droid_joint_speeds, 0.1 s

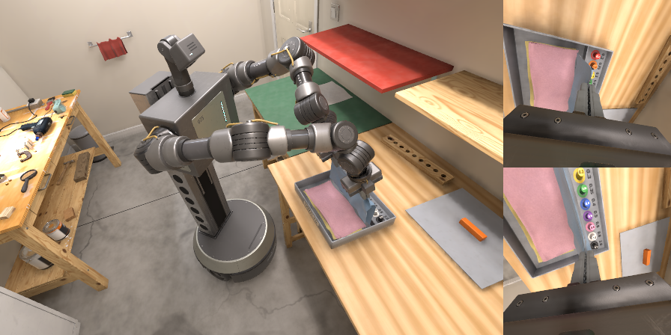R joints 108 -4 -130 47 -49 37 20, 728 -50 157, 21 21 -95, 68 67 30, 2. L joints 116 -5 -122 76 -72 19 122, 610 71 158, 21 20 -96, 68 67 29, 2. Torso joints 663. Base. Camera 725 -643 860, -42 59 -70, 88 44 -16

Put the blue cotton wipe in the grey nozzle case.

[-0.07, 0.05, 0.06, 0.12, 0.02, -0.16, 0.02, 1.00, -0.09, 0.00, 0.01, 0.06, 0.02, -0.11, 0.08, 1.00, 0.000, 0.000, 0.000, 0.00]
